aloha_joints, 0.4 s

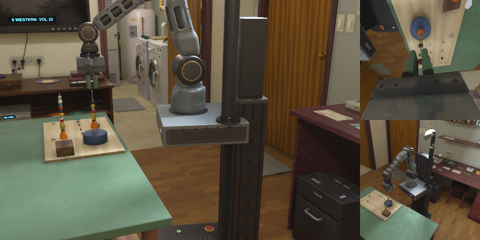R joints -5 6 119 0 55 83, 425 29 238, 0 0 -100, 98 21 0, 12. Torso joints 519. Base. Camera 289 1415 516, -13 -95 -29, -99 14 0
[-0.081, 0.105, 2.079, -0.004, 0.953, 1.447, 0.13, 0.519, 0.000, 0.000, 0.000]

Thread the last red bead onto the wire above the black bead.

[-0.081, 0.130, 2.097, -0.004, 0.911, 1.448, 0.10, 0.519, 0.000, 0.000, 0.000]
